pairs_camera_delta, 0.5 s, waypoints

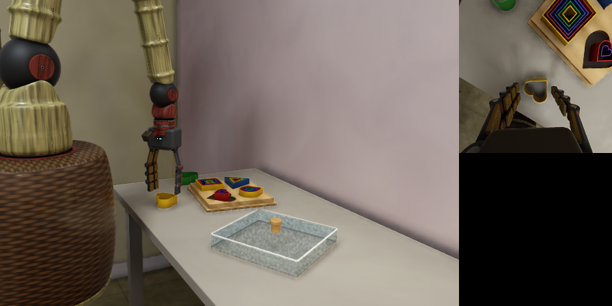R -195 100 1304, -2 98 22, 91 11 -40, 73. Base. Camera 446, 2 -97 -22

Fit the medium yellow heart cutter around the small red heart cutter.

position x=+0 y=+21 z=+5 | base forward=-1 left=-1 turn_left=+0.0
